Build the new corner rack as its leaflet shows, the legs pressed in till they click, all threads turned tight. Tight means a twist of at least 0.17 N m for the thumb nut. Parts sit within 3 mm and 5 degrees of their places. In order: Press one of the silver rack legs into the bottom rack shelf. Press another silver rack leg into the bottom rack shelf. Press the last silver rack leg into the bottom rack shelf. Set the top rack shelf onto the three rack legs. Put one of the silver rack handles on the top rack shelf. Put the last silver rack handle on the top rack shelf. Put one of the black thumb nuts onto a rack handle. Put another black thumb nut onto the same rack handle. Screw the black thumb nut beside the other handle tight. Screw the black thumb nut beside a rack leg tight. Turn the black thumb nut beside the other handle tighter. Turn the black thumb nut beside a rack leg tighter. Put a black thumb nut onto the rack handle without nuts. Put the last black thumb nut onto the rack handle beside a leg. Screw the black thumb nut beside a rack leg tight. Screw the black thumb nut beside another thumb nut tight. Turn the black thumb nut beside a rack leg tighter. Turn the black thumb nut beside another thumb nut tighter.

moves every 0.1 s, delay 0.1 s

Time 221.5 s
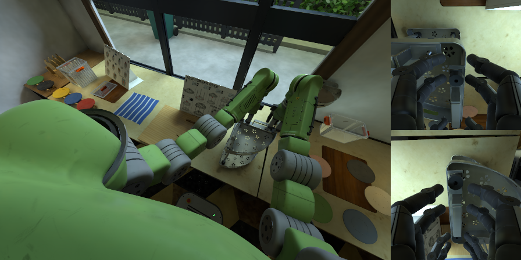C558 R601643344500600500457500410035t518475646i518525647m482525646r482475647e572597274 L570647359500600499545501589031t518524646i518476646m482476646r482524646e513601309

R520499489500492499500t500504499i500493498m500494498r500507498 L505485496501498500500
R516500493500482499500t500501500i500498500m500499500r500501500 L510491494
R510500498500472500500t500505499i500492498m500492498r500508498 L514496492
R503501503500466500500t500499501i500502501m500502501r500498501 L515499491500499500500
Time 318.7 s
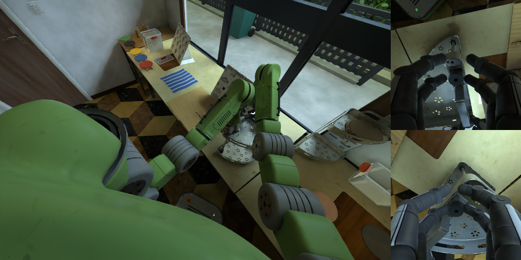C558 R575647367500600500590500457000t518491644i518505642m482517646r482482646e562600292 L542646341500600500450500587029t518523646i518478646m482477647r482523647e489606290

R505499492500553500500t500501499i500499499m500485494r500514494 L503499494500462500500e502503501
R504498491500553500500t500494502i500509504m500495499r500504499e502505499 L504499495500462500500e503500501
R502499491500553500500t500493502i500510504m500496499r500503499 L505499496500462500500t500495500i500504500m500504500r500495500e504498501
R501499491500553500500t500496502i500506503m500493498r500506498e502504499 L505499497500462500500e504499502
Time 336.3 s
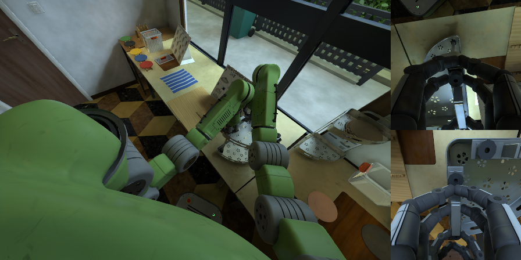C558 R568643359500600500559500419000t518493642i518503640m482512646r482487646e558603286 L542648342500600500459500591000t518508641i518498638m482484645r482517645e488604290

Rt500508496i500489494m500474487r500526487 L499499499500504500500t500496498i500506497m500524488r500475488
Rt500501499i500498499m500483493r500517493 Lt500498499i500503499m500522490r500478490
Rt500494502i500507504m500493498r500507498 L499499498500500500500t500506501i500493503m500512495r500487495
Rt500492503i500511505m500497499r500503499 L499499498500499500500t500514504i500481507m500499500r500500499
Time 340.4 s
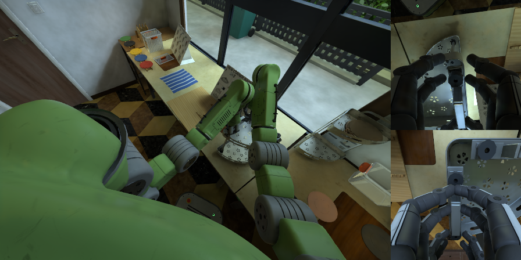C558 R568642360500600500559500419000t518493642i518504641m482512646r482486646e559603286 L542647342500600500443500582030t518523646i518477647m482477647r482523647e488605290

Rt500491503i500511504m500497499r500503499 L504499494500456500500i500501500m500501500r500499500
Rt500493502 L503499496500468500500t500494500i500507500m500506500r500493500
Rt500502499i500498499m500487495r500513495 L502500497500486500500t500489500i500511500m500511500r500489500
Rt500517492i500477488m500472485r500529485 L500500498t500495499i500508498m500507498r500492498
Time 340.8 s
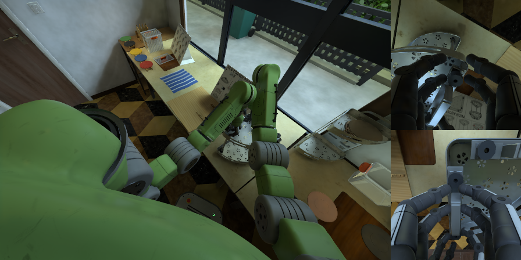C558 R568642360500600500559500419010t518486644i518513644m482513646r482485646e559603287 L544647340500600500413500549020t518518646i518482647m482481647r482519647e489608290

Rt500527484i500463475m500459472r500541472 L499499499500500500500t500488495i500520491m500520491r500479491
Rt500521487i500471480m500460473r500540473 L499500499t500481489i500530482m500534481r500465480
Rt500513493i500482489m500468481r500532481 Lt500476486i500533478m500541474r500459474
Rt500506497i500490495m500476488r500524488 Lt500483490i500523485
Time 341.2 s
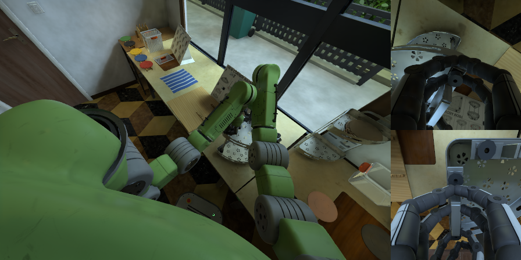C558 R568642360500600500559500419000t518493641i518503640m482512646r482487645e559603286 L544648340500600500413500549000t518508642i518498640m482483646r482516646e490608290

Rt500499500i500499500m500485494r500515494 Lt500490494i500514492m500533483r500468483
Rt500493503i500509505m500495499r500505499 Lt500497497i500505497m500524489r500477489
Rt500492503i500511504m500497499r500503499 Lt500503501i500496502m500515495r500486495
Rr500504499 Lt500510503i500486505m500505499r500496499
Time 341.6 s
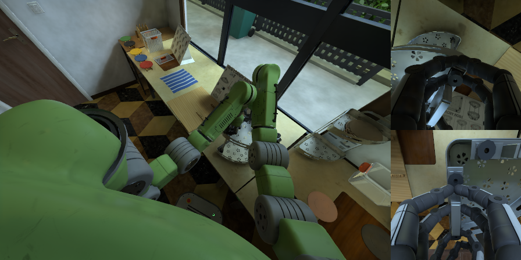C558 R568642360500600500559500419006t518487644i518509644m482513647r482485646e559603287 L544648340500600500413500549000t518510642i518497640m482482646r482517646e490608290

Rt500510496i500488493m500479490r500521490 L500499498t500510503i500485505m500503499r500498499
Rt500523488i500470481m500465478r500536479 L500499498500502500500t500503501i500496502m500511496r500489496
Rt500527485i500465477m500460473r500541473 L499499499500505500500t500487494i500517491m500526487r500474487
Rt500516490i500477486m500464477r500536477 L498499499500507500500t500475487i500533480m500539476r500460476
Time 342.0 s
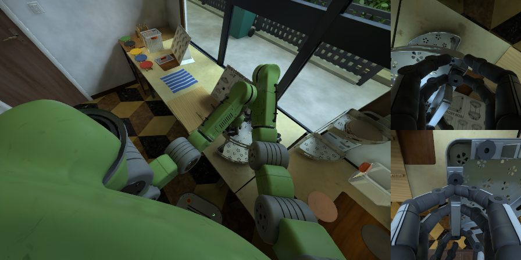C558 R568642360500600500559500419000t518494642i518503640m482512646r482487646e559603287 L544647340500600500414500552007t518514644i518491643m482482646r482518646e490608290

Rt500509495i500486493m500472485r500528485 L498499499500508500500t500478488i500530481m500540475r500460475
Rt500503498i500495498m500480491r500519491 L498499499500508500500t500487494i500517490m500536480r500464480
Rt500496501i500505502m500490496r500510496 L498499499501508500500t500494497i500508496m500528486r500473486
Rt500491503i500511505m500497499r500503499 L498499499501508500500t500501500i500499501m500519492r500481492
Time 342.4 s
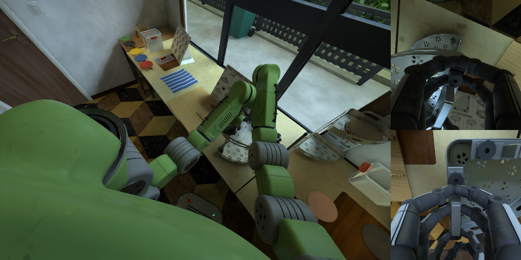C558 R568642359500600500559500419000t518492642i518504641m482513646r482486646e558603286 L543648341500600500421500561000t518508641i518498639m482483645r482517645e489608290

L499498499500508500500t500508502i500490504m500509497r500491497
Rt500501500i500498500m500487495r500513495 L499498500500508500500t500512504i500484506m500503500r500498500
Rt500517492i500477487m500471485r500528485 L499499500500508500500t500509503i500486505
Rt500528484i500464475m500459472r500541473 L499499500500508500500t500493498i500508497m500520492r500480492
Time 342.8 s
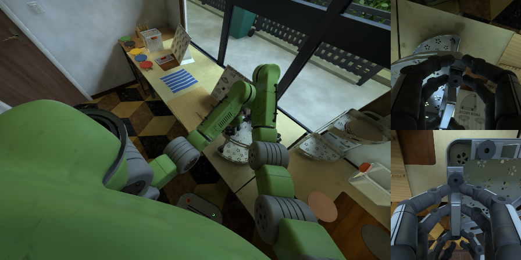C558 R568642360500600500559500419000t518491643i518506642m482513646r482486646e559603287 L543648341500600500429500570018t518519645i518485644m482482646r482518646e489607290

Rt500522487i500471480m500460473 L498499500500508500500t500477490i500529484m500535481r500465481
Rt500513493i500482489m500468481r500533481 L498499500501508500500t500474486i500535477m500540474r500459474
Rt500506497i500491496m500476488r500524488 L499499500501508500500t500483491i500523485m500539475r500460475
Rt500499500i500500501m500486494r500515494 L499499499500508500500t500491496i500513493m500532483r500468483
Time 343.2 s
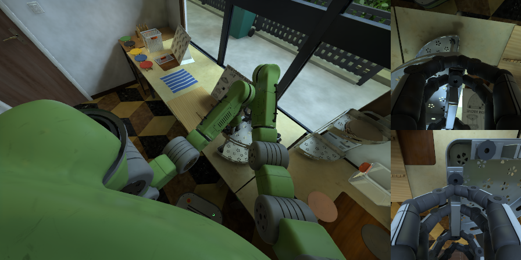C558 R568642360500600500559500419000t518493642i518504641m482512646r482486646e559603286 L542648341500600501438499578000t518508641i518498638m482484645r482517646e488606290

Rt500492503i500509505m500495499r500505499e501501501 L499499499500508500500t500498499i500504499m500523490r500477489e500494501
Rt500492503i500511504m500497499r500503499 L499499499500507500500t500505502i500495503m500514495r500486495
Rr500504499 Lt500511503i500487505m500505498r500495498
Rt500510496i500488493m500479490r500521490 Lt500510503i500486505m500504499r500496499
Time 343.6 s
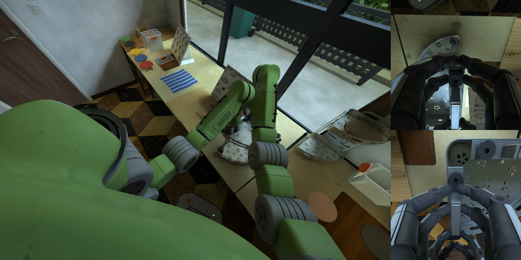C558 R568643360500600500559500419012t518485645i518513645m482514646r482485646e559604287 L542648342500600500445500583003t518513643i518494641m482483646r482518646e488605290

Rt500523488i500470481m500465478r500535479 Lt500509503i500486505m500500499r500499500
Rt500527485i500465477m500460473r500541473 Lt500507502i500488503m500496500r500503500
Rt500516490i500478486m500464477r500536477 Li500491502m500495501r500504500
Rt500509495i500487493m500472485r500528485 Lt500503501m500495501r500505500
